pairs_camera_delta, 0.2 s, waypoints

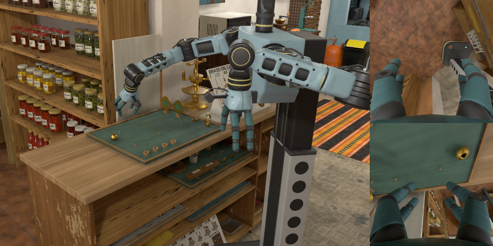R -273 -60 1809, -26 69 68, -83 20 -52, 56, tips 18 -36 131, 19 36 131, -19 36 131, -19 -35 131. L 136 34 1041, -1 93 37, -16 -37 92, 112, tips 19 66 131, 19 -66 131, -19 -66 131, -19 66 131. Base. Camera 751, 1 -93 -37

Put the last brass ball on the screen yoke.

R: position x=-37 y=+48 z=-36 rotation rx=+0.7 ry=-8.0 rz=-2.2 grip=+1 thumb thumb_x=+0 thumb_y=+0 thumb_z=-1 index index_x=+0 index_y=+0 index_z=+0 middle middle_x=+0 middle_y=+0 middle_z=+0 ring ring_x=+0 ring_y=+0 ring_z=+0 | L: position x=+0 y=+0 z=+0 | base forward=+0 left=+0 turn_left=+0.0
